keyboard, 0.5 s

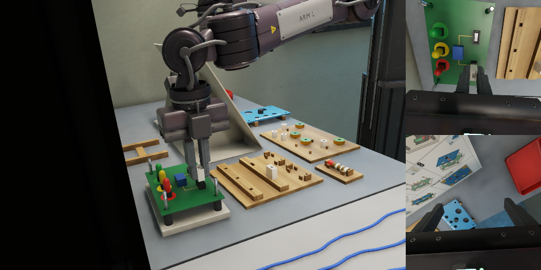R 15 110 1053, 0 100 0, 10 0 99, 110. L -29 248 476, 1 100 0, 94 -1 33, 11. Base. Camera 322, -3 36 93, 100 9 0

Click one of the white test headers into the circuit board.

L> f5 w1 z10
